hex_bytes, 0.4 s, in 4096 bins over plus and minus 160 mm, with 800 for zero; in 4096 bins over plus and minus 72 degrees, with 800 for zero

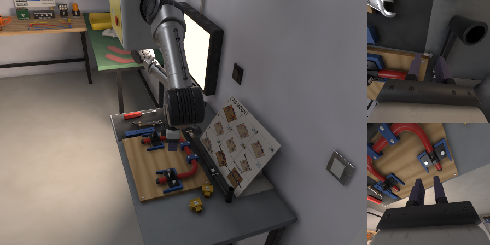R 0 786 927, 0 100 0, 0 0 -100, 23. L 24 925 1312, 0 100 0, 94 0 34, 34. Base. Camera 993, 3 58 81, 100 -6 0

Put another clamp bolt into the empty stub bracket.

800800800800800800C057F580E93480E801826A38800800800
